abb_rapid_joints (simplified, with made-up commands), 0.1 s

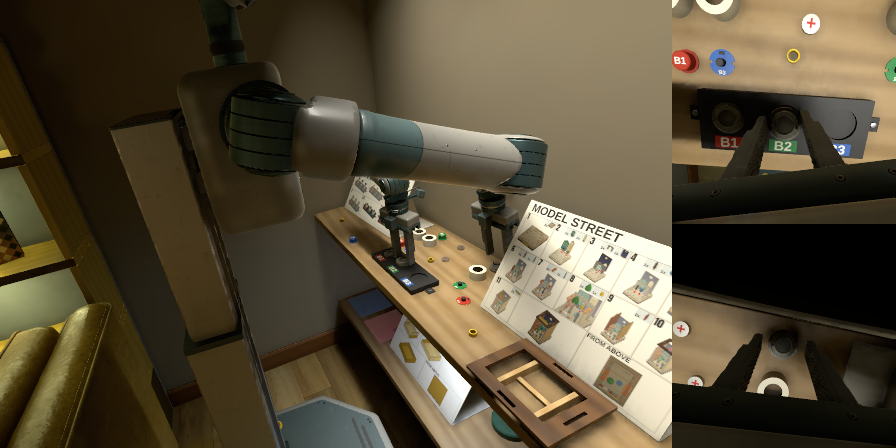R joints 73 6 -104 67 70 -64 61, 690 19 49, 17 2 -98, 13 -99 0, 61. L joints 60 38 -99 119 -128 80 -77, 449 158 44, 7 2 -100, 28 -96 0, 47. Torso joints 832. Base. Camera 21 -786 652, 21 89 -41, 95 -29 -14
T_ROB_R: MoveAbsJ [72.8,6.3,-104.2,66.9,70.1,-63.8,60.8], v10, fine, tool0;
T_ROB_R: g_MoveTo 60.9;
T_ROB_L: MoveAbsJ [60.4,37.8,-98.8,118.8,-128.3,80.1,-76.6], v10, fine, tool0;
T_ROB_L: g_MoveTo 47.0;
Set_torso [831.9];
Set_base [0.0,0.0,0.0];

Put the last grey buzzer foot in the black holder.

T_ROB_R: MoveAbsJ [71.5,5.6,-105.3,64.5,70.0,-61.4,60.0], v100, fine, tool0;
T_ROB_L: MoveAbsJ [59.7,37.3,-99.0,118.1,-129.1,80.0,-76.1], v30, fine, tool0;
T_ROB_L: g_MoveTo 37.3;
Set_base [0.0,0.1,0.0];
